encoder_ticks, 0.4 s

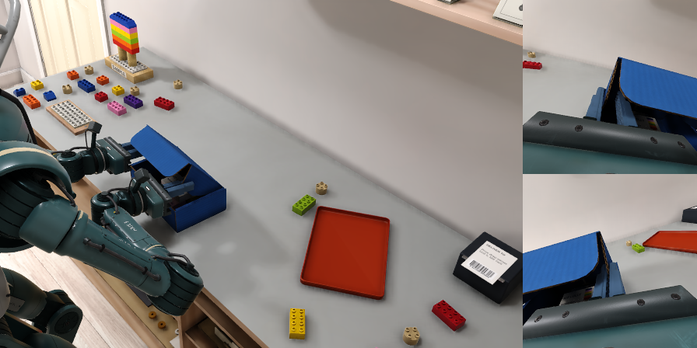R joints 43 33 -91 121 -41 -94 94, 455 -96 123, 99 -8 -12, -8 -100 -3, 2. L joints 19 34 -64 123 -47 -71 80, 463 107 124, 99 -1 -12, -1 -100 2, 22. Torso joints 397. Base. Camera -103 -972 954, 53 59 -61, 76 -65 3
2532,2420,1015,3427,1582,981,3116,2,2267,2434,1315,3447,1508,1238,2954,22,397,0,0,2048

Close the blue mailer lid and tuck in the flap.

2532,2419,1015,3426,1584,982,3115,0,2221,2502,1301,3523,1473,1213,2974,22,397,0,0,2048
